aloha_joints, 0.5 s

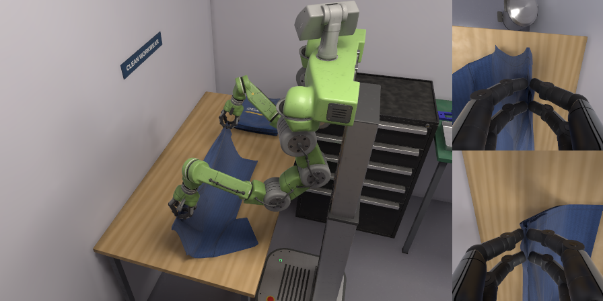R joints 17 -20 52 91 139 131 -62, 492 -294 246, 35 0 -94, -94 0 -35, 1, tips 18 -10 145, 18 6 143, -18 7 144, -18 -9 144. L joints 19 -24 58 88 140 129 -63, 482 307 246, 35 0 -94, 94 0 35, 1, tips 18 9 144, 18 -7 144, -18 -7 144, -18 9 145. Torso joints 839. Base. Camera -37 1158 1344, 27 -72 -63, -95 -32 -4
[0.333, -0.424, 1.009, 1.544, 2.449, 2.244, -1.096, 0.00, 0.018, 0.009, 0.144, 0.018, -0.007, 0.144, -0.018, -0.007, 0.144, -0.018, 0.009, 0.145, 0.294, -0.351, 0.911, 1.595, 2.424, 2.278, -1.081, 0.00, 0.018, -0.010, 0.145, 0.018, 0.006, 0.143, -0.018, 0.007, 0.144, -0.018, -0.009, 0.144, 0.839, 0.000, 0.000, 0.000]

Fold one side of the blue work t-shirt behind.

[0.359, -0.511, 1.028, 1.618, 2.446, 2.262, -1.129, 0.00, 0.018, -0.018, 0.126, 0.018, 0.031, 0.114, -0.018, 0.031, 0.114, -0.018, -0.031, 0.114, 0.318, -0.438, 0.935, 1.665, 2.416, 2.302, -1.115, 0.00, 0.019, 0.019, 0.126, 0.018, -0.030, 0.115, -0.018, -0.032, 0.115, -0.018, 0.031, 0.114, 0.839, 0.025, 0.000, 0.000]
